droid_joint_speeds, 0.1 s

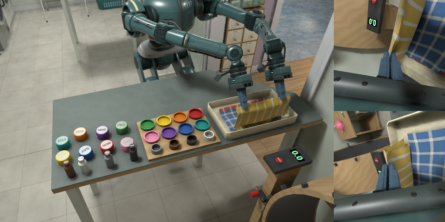R joints 100 -4 -112 41 -101 61 -29, 720 -29 124, 62 -11 -78, -77 12 -63, 2. L joints 88 17 -82 49 68 -59 -65, 746 143 121, 62 -11 -78, -77 14 -62, 3. Torso joints 292. Base. Camera 1301 -645 822, -67 32 -67, 45 89 -2

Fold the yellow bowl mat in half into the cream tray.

[0.00, -0.01, 0.00, -0.01, 0.00, 0.00, 0.00, 1.00, 0.00, 0.00, 0.00, 0.00, 0.00, 0.00, 0.00, 0.99, 0.000, 0.000, 0.000, 0.00]
